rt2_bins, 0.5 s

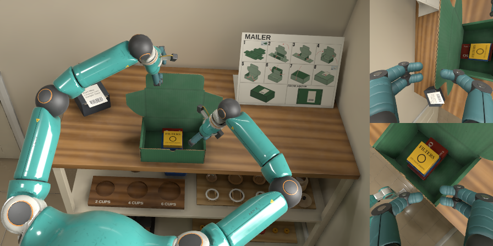R 581 -153 114, 15 39 -91, 84 -53 -9, 29, tips 0 -24 128, 12 22 130, -12 22 130. L 685 12 315, 58 -11 -81, -81 -19 -55, 30, tips 0 24 129, 12 -23 131, -12 -23 131. Base. Camera -358 -273 1234, 66 12 -74, 23 -97 4

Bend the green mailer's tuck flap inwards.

0 128 127 128 129 128 128 200 128 128 128 128 128 128 128 128 128 130 128 128 128 128 127 193 128 128 128 128 128 128 128 128 128 128 128 128
